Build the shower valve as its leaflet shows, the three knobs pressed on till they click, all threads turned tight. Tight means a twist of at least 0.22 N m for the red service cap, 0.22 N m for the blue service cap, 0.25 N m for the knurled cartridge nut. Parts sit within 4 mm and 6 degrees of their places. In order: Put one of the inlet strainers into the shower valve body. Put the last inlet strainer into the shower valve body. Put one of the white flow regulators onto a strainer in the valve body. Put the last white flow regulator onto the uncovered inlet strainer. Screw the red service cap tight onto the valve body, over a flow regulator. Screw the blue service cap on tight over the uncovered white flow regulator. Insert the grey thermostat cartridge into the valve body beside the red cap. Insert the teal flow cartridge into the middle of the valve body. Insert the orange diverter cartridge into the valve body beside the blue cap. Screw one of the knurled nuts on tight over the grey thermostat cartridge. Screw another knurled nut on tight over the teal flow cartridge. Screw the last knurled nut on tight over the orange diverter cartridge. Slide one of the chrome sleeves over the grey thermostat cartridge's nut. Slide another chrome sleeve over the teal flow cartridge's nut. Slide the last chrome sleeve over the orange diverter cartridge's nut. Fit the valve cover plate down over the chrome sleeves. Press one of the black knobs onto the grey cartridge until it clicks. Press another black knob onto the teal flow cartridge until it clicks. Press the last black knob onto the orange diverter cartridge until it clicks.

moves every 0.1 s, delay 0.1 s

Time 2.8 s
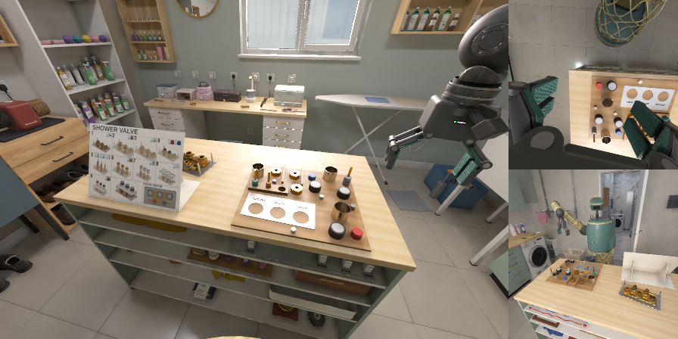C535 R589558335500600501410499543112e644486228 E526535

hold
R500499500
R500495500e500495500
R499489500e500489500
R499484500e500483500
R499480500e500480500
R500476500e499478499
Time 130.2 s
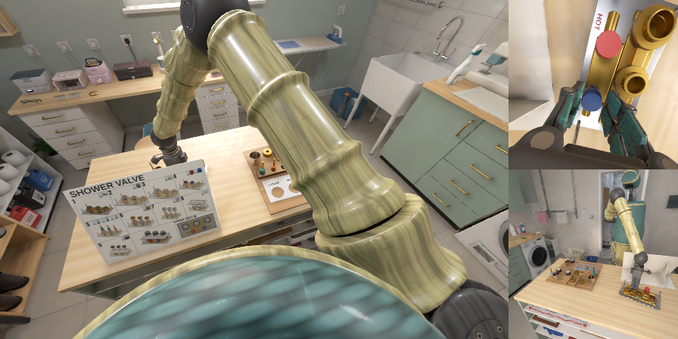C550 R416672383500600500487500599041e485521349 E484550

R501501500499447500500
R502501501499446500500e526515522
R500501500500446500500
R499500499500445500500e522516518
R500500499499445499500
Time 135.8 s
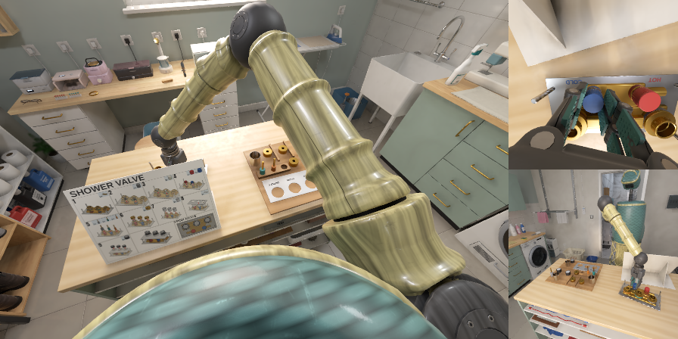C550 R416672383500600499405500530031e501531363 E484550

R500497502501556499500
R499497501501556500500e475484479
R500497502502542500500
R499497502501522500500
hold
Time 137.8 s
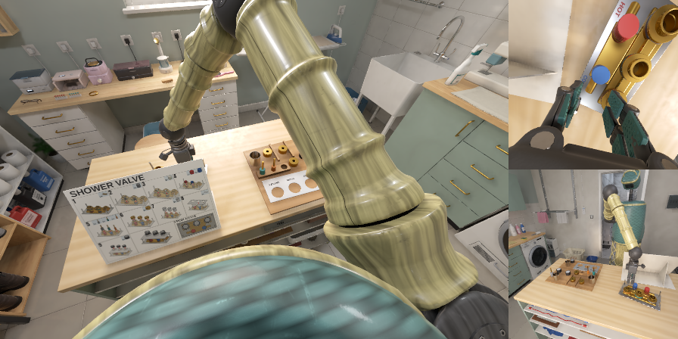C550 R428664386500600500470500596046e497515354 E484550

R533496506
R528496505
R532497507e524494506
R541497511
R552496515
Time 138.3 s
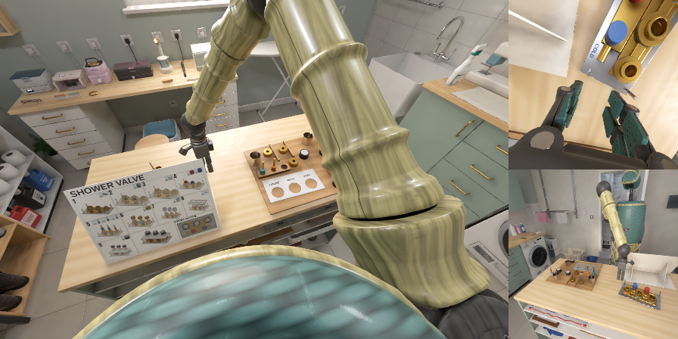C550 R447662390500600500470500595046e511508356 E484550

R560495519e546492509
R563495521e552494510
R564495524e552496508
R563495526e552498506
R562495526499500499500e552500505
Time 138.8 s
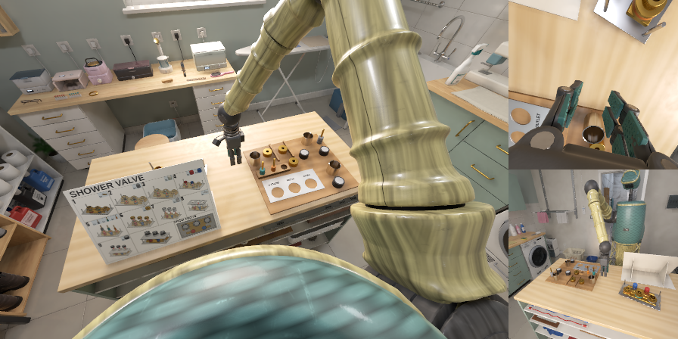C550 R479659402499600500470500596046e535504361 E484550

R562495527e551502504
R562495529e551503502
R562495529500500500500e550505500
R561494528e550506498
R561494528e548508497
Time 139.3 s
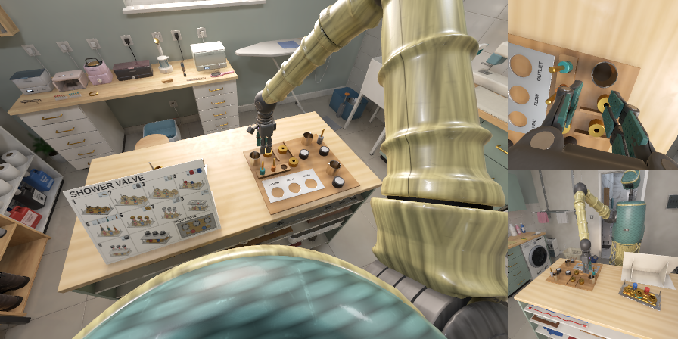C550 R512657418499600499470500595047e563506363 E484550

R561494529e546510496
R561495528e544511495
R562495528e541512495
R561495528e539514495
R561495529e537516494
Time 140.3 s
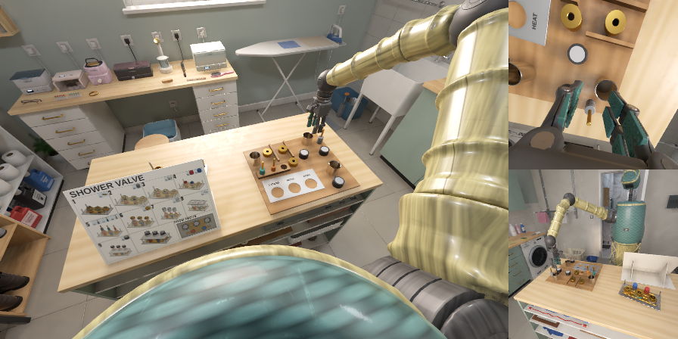C550 R576652450500600500470500595047e607521358 E484550

R531501515
R521504510
R512506505
R505504502
hold
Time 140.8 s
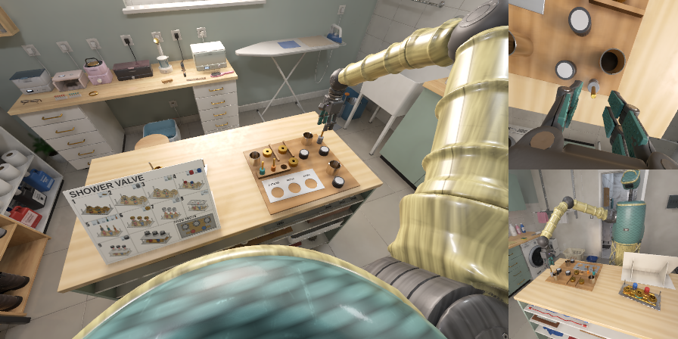C550 R590654457500600500470500596047e612528359 E484550

hold
hold
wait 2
R498499500
hold
R498499499
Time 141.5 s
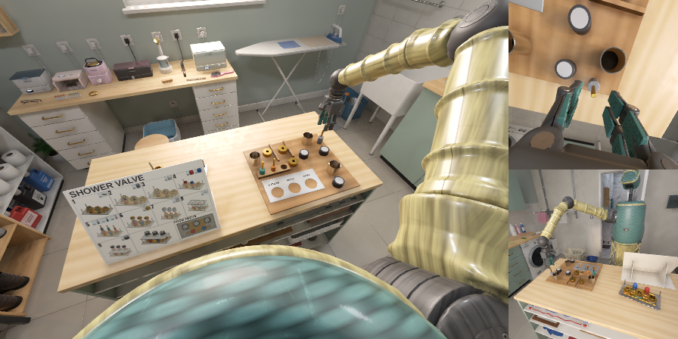C550 R590654457500600500470500596046e612528359 E484550

hold
hold
R500513500
R500526499
R499534499e498520509
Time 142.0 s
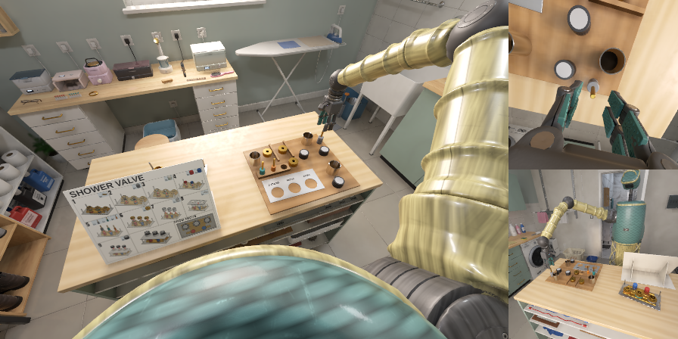C550 R589656457500600500470500596046e611529360 E484550

R499533500e499522509
R500528499
R499520499
R499510500
hold
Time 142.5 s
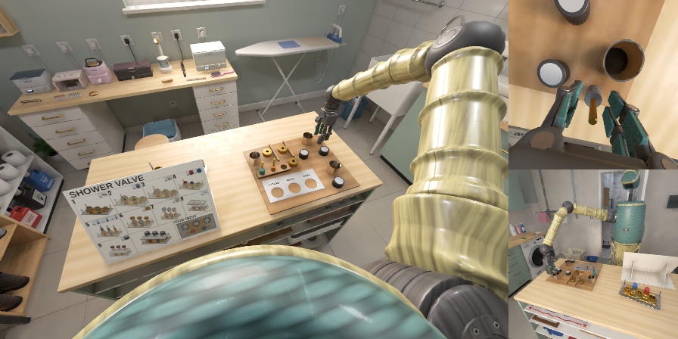C550 R589672456500600500470500596047e609539364 E484550

hold
R500499499500500500475
hold
R499499499
hold
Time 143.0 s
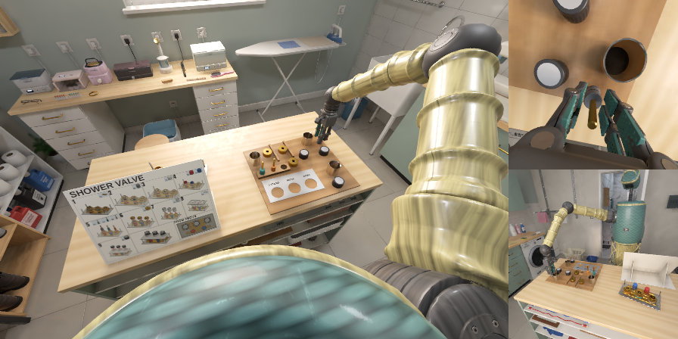C550 R589673457500600500470500596028e609540364 E484550

hold
hold
R499489500500500500490
R498477499
R493463497500499500500
R485454495e502472489
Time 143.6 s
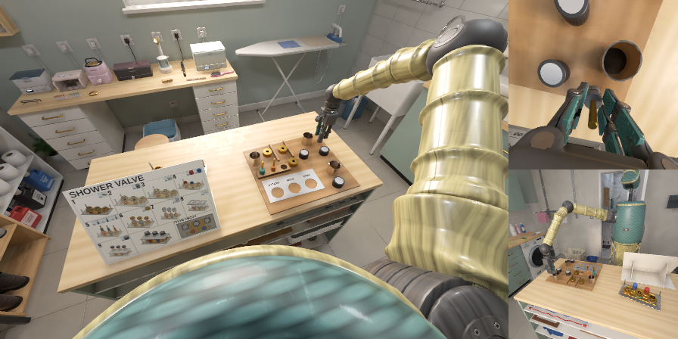C550 R589669456500600500470500596027e610536363 E484550

R472455492500499500500
R460462489499498500500
R448474485499497500500e479473498
R439484483499497500500e474478502
R435493482500497500500e470483505
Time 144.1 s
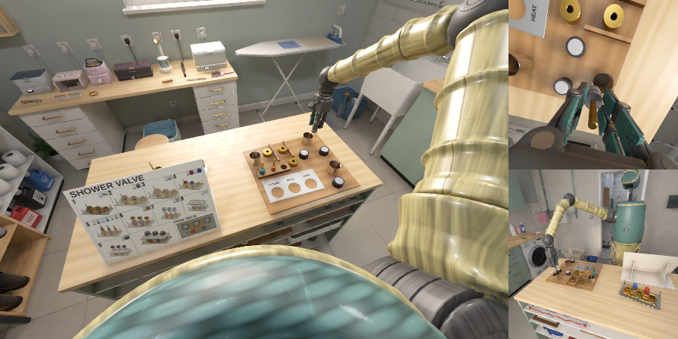C550 R573649452500600500467500594027e606520359 E484550

R435497482500497500500e467486507
R435499482500497500500e465488508
R435499482500497500500e464489507
R435499482500497500500e462491507
R436499482500497501500e461492506
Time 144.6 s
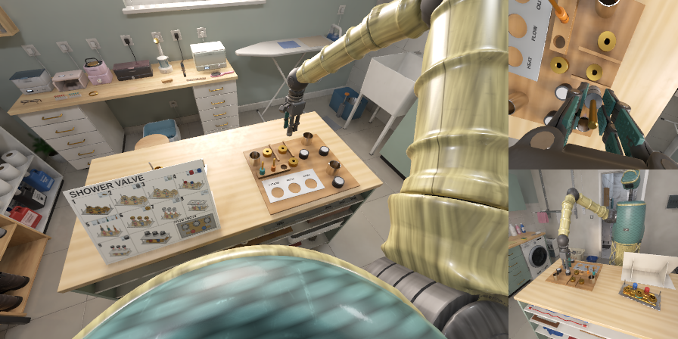C550 R538647441500600500462500592027e587512362 E484550

R435498482500497501500e460493506
R436499482500497500500e459495506
R436500482500497500500e458497505
R436500482500497500500e458498503
R435499482500497501500
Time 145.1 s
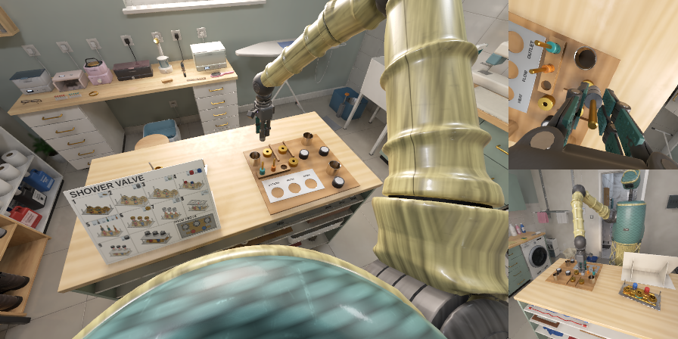C550 R504647431501600500457500590027e565509365 E484550

R436498482500497501500
R436499482500497500500e456502500
R436500482500497500500e457505500
R435500483500497501500e456506499
R435499483500496501500e456506497
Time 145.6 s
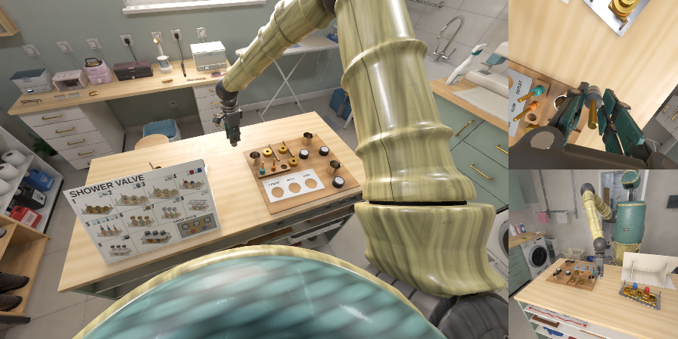C550 R470647421501600500452500588027e540509364 E484550

R436499482500496500500e456508496
R436500481500497500500e456510494
R435499482500497501500e456511493
R436499482501497501500e456512492
R436499482501497501500e456514491
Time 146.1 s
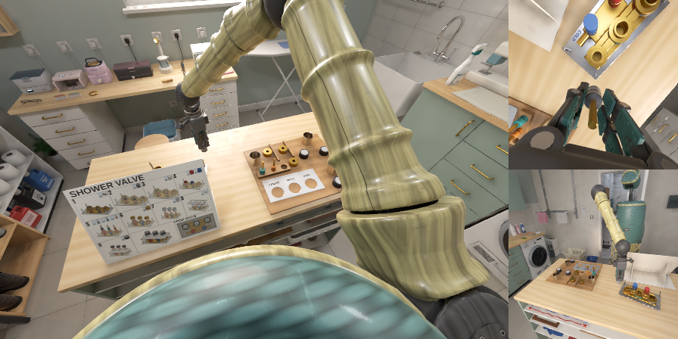C550 R435647410501600499446501584027e516514361 E484550

R436500482500497500500e456518490
R436501483500497500500e456521489
R438502483501497501500e457521488
R444506484501497501500e461523488
R452509486501497501500e465525490
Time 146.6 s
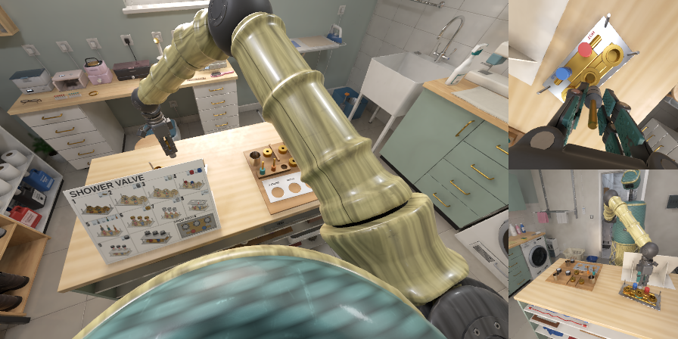C550 R401647400501600499442501581027e492524355 E484550

R463515489
R474518494500499501500
R487518497
R496515499
R500508500
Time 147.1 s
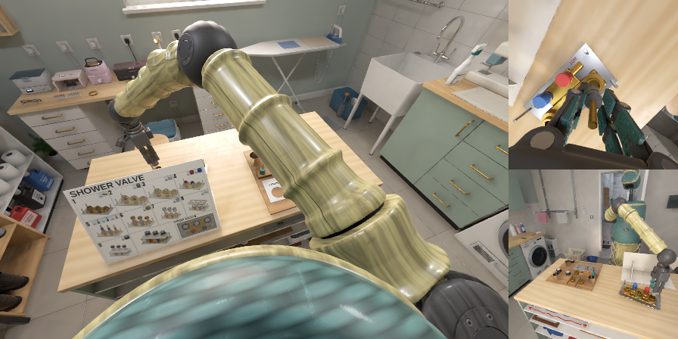C550 R383655395500600499439501580027e478537351 E484550

hold
hold
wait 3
R501499500
R502499500
hold
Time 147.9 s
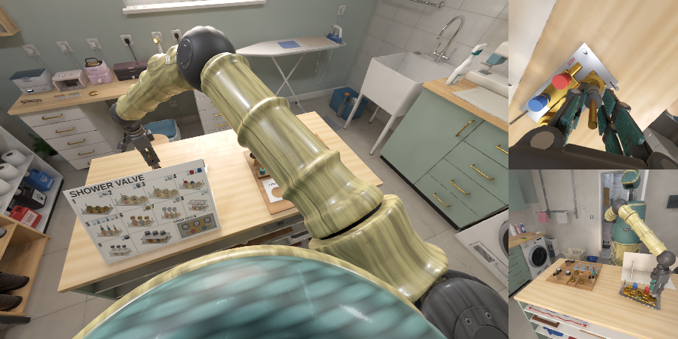C550 R383657395500600500439500580027e478538351 E484550

hold
R500500500
hold
R500500499
R499504498
R499507497
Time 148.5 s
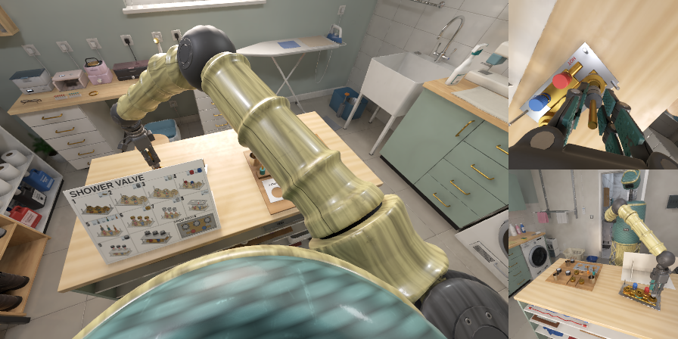C550 R383658395500600500439500580027e478538351 E484550

R499509498
R499508499
R500508500
R500508500
R500511500e501509503
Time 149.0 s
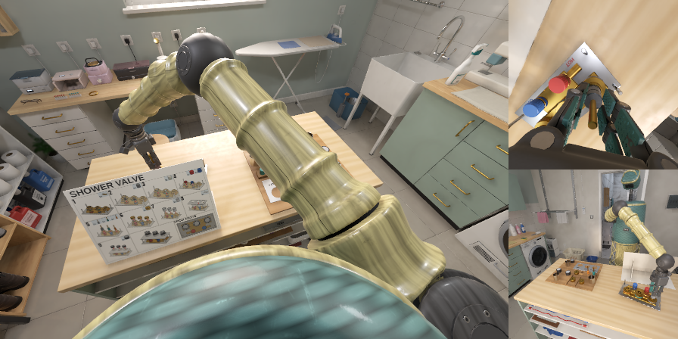C550 R383662394500600499439500580027e476541351 E484550

R500515499e503515507
R500517500e504519509
R500516500e502517507
R500510500
hold
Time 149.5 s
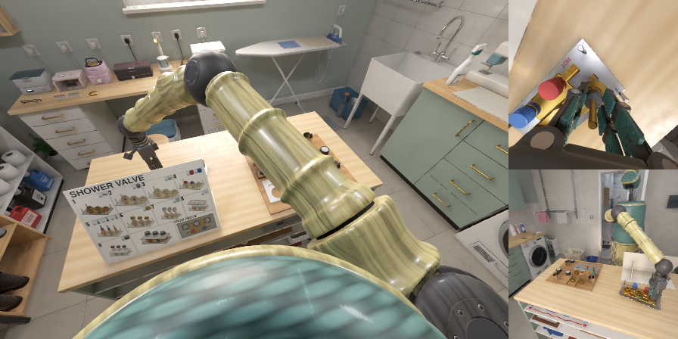C550 R383671394500600499439500580027e477548354 E484550

R500500499
hold
hold
hold
R500501500500500500514
hold
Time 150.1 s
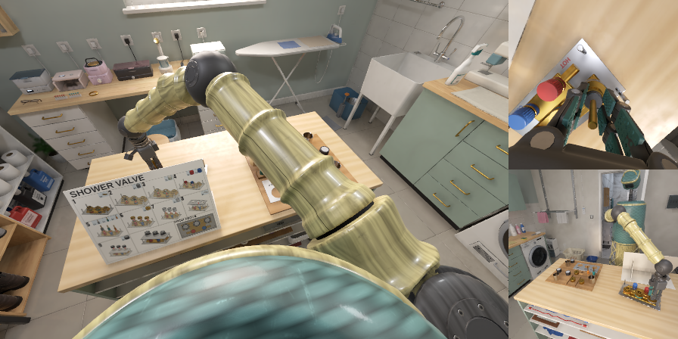C550 R383671394500600500439500580027e477549354 E484550

hold
hold
hold
hold
R501489500
R501477500
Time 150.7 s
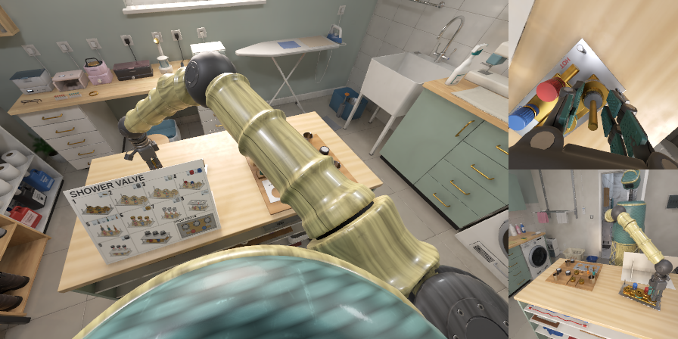C550 R383671394500600500439500580041e477549354 E484550

R505463500
R511455499e517464500
R524454499e526459504
R537459500e534456505
R550469501e542456506
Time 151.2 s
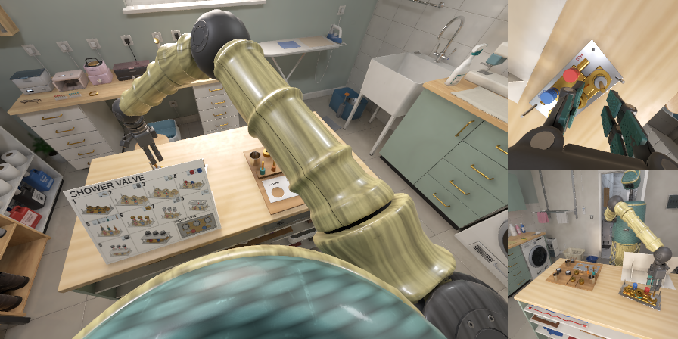C550 R390650394500600500439499579041e485533355 E484550

R559480500e546461507
R565490500e549466507
R567497501499500499500e549473507
R567500501e548477506
R568500500e548479504
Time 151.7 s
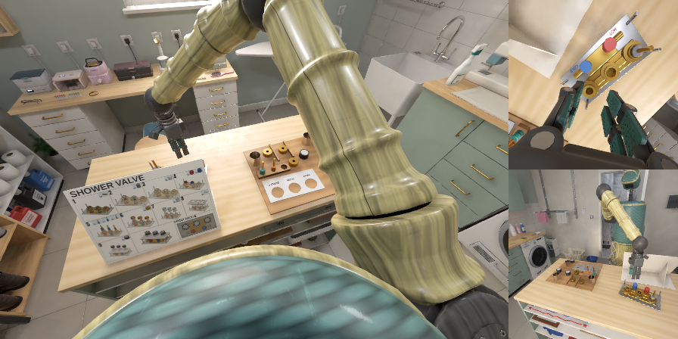C550 R422643395499600500439499579041e509512358 E484550

R567500500e548480502
R567500500e548483501
R567500500e548484500
R567500500e548486498
R567500500e548488497
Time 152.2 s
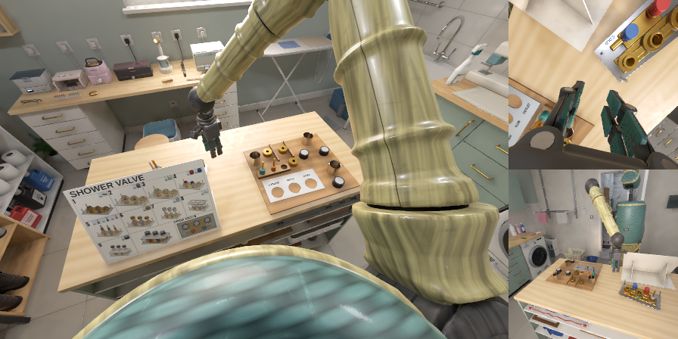C550 R458643396499600500439499579041e535502359 E484550

R567500500e549489495
R565501500e547491494
R563504500e546494494
R557507500e540498495
R549511500e532501497
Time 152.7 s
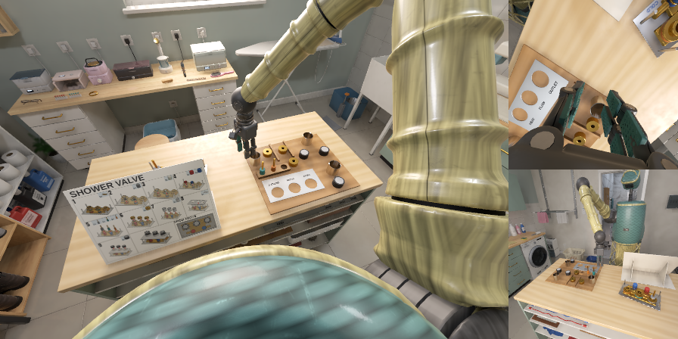C550 R493644397499600500439499579041e561496357 E484550

R537517500e520505501
R525520500e509508504
R513519500e500508506
R505515500e496507506
R500508500
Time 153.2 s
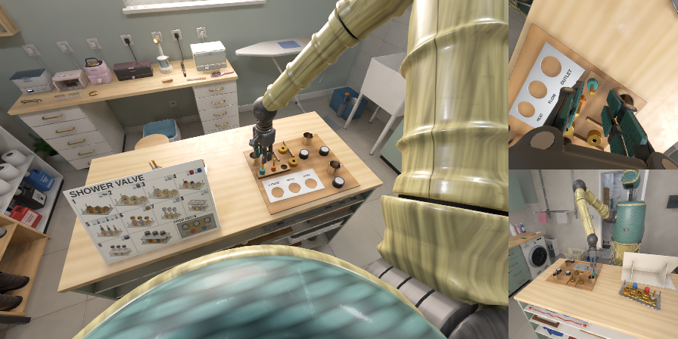C550 R508653397500600500439500579041e571499358 E484550

hold
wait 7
R499500500
hold
hold
hold
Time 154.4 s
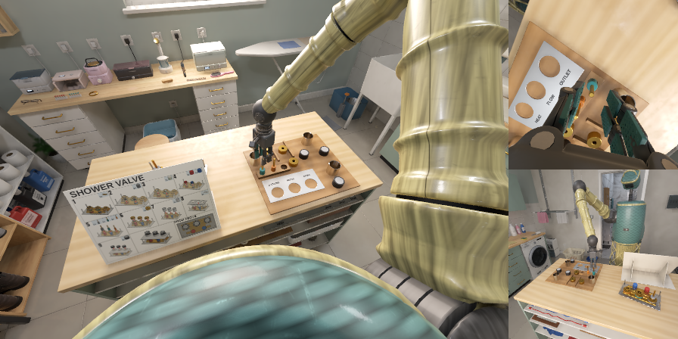C550 R507654397500600500439500579041e570500359 E484550

R499512498
R499525496
R499533497e484518513
R500533499e486521514
R501528499e487516511
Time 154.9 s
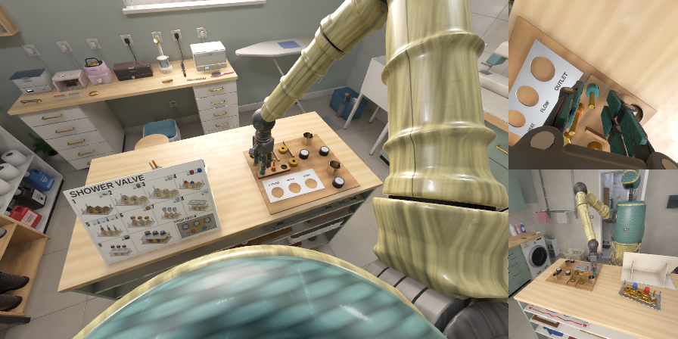C550 R507665396500600500439500579041e565505362 E484550

R500520500e489512508
R499510500e494507504
R500503500e498502501
Re499500500
R500500499500500500476
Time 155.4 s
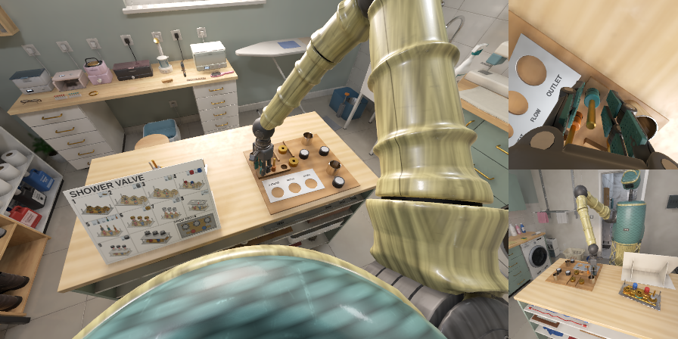C550 R507672397500600500439500579041e561510366 E484550

hold
hold
hold
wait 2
R500489500500500500490
R498478500e509487492
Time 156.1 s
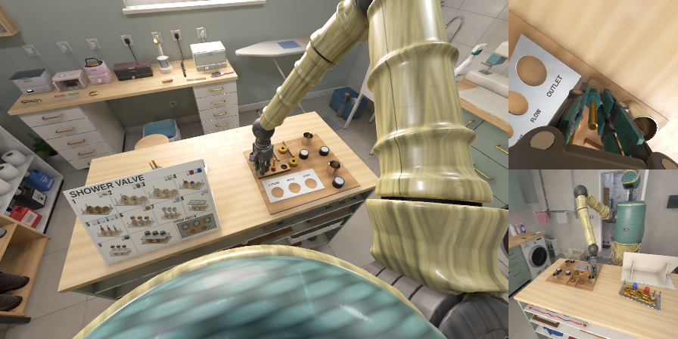C550 R507673396500600500439500579023e560511366 E484550

R490467500e510482489
R481463500e504481488
R465465500e491485491
R452473500e478491496
R442483502e464499501
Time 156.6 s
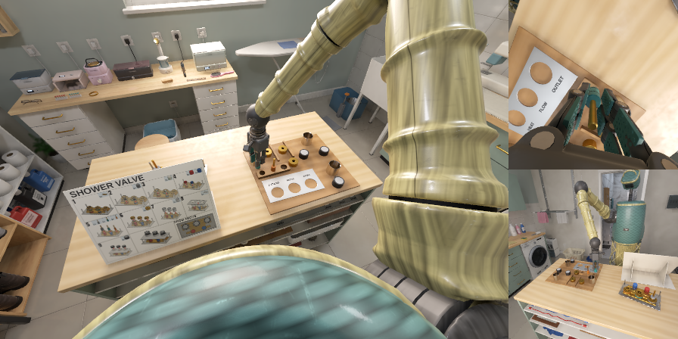C550 R499657396500600500439500579023e561502361 E484550

R437492502e458505504
R434497501e454510505
R434499501e454512504
R435500501e454514503
R435500501e455516502
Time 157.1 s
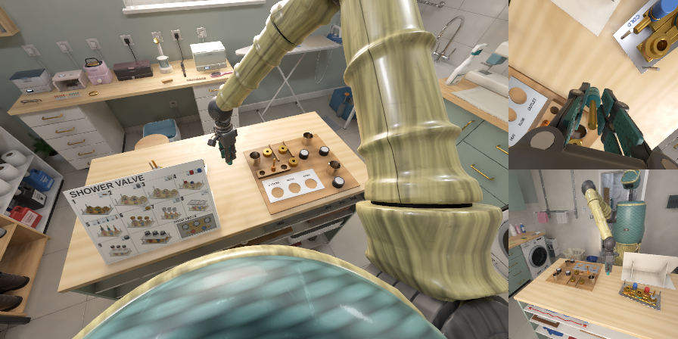C550 R466652396501600499439501579023e539505362 E484550

R434500501e455518501
R434500501e455519499
R436500501e456520498
R438500502e457522497
R443502501e460522496
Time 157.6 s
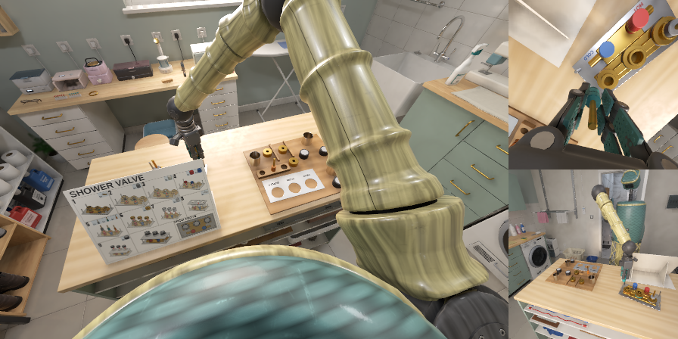C550 R431652396501600499439501579023e515515361 E484550

R450505501e464523496
R460508501e471521496
R470510501e477519497
R482511500e485515499
R491511500e491510500
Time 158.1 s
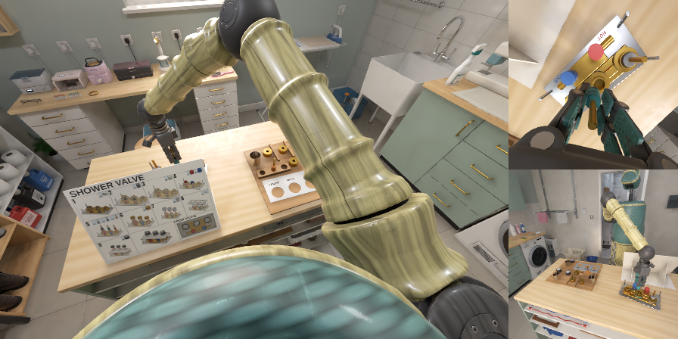C550 R406655396500600499439501579023e497527359 E484550

R497507500501500500500e497506501
R500502500e499501500
hold
hold
hold
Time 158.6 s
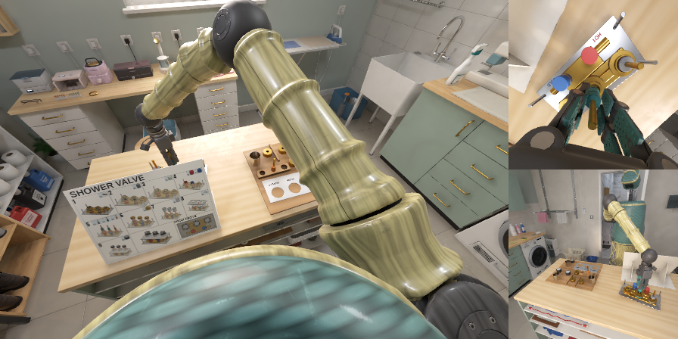C550 R404659396500600500439500579023e494530359 E484550

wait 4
R501500500
hold
hold
R500499500
R500500500
R499504501
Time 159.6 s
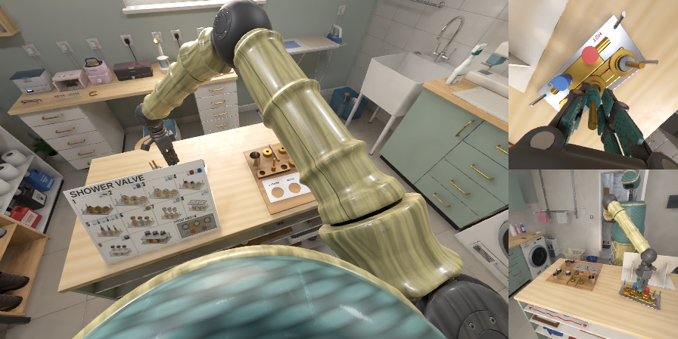C550 R404659396500600500439500579023e495530359 E484550

R498508501
R499510500
R500510500
R500512499
R500514499
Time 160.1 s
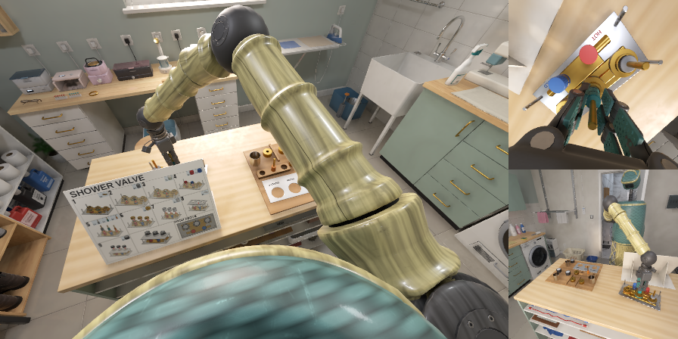C550 R404663396501600500439500579023e493533360 E484550

R500517500
R500518500e497515504
R500512500
hold
hold
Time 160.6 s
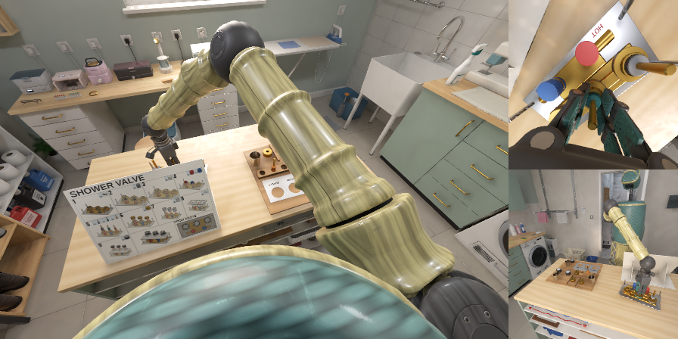C550 R404671396501600500439501580023e492538361 E484550

hold
R500500500500500500514
hold
hold
hold
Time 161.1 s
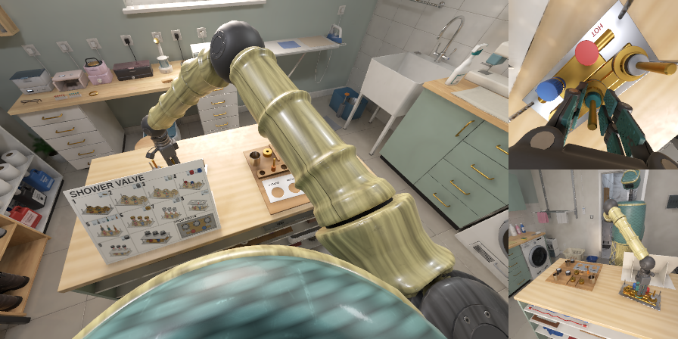C550 R404671396500600500439500579038e492538361 E484550

hold
hold
R500489500
R501476499
R506461499e513472497
R513454499e521467498
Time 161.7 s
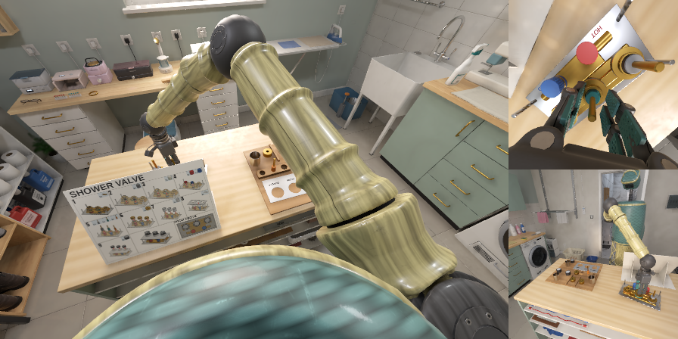C550 R404666396500600500439500579037e493534360 E484550

R527453501e531461498
R541459501e539459499
R554471501e546463501
R563483501e550469502
R569493501e552476503
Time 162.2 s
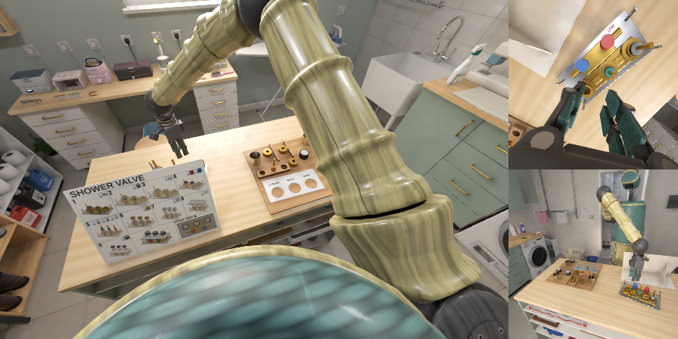C550 R421645397500600501439499579037e510514359 E484550

R570498502e552480502
R570501501e551483501
R570501501e551485500
R570500501e552487498
R570500502e552489496
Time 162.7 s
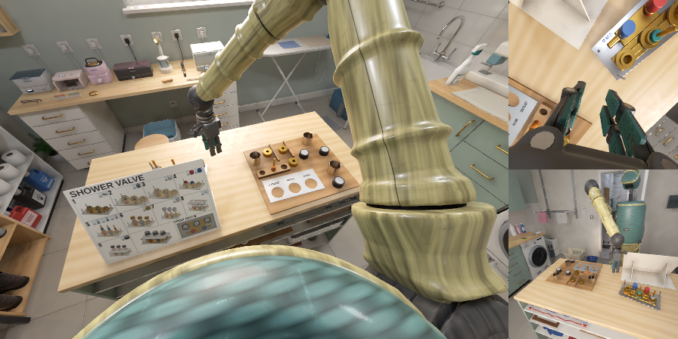C550 R457643399500600501439499579037e538503360 E484550

R569500502e552490494
R569501501e552492493
R568501501e552494492
R567503501
R561507501499500500500
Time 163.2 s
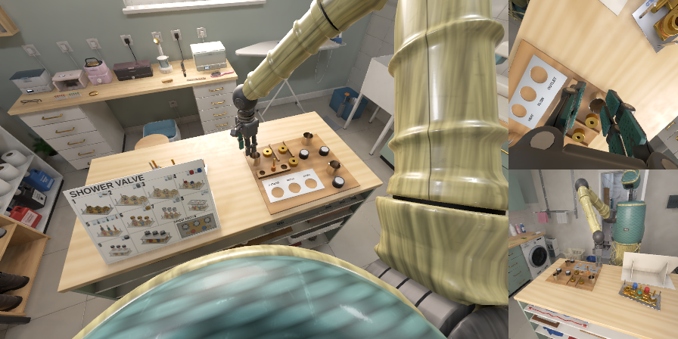C550 R494643400500600501439499579037e566498357 E484550

R553512501e538505494
R540517501e526509499
R528521500e513510503
R515520500e501509506
R505516500e496507506
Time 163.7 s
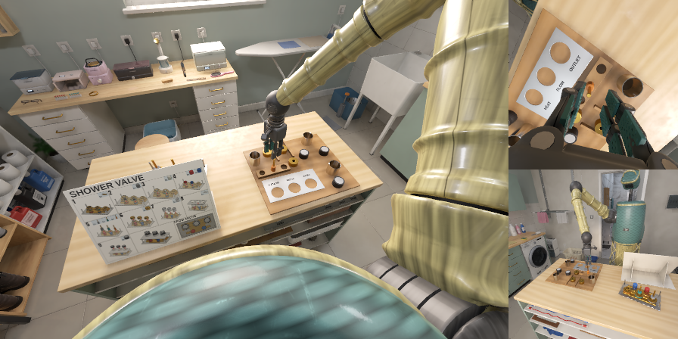C550 R519650402499600500439499579037e583500356 E484550

R500508500e495504504
Re497501502
hold
hold
hold
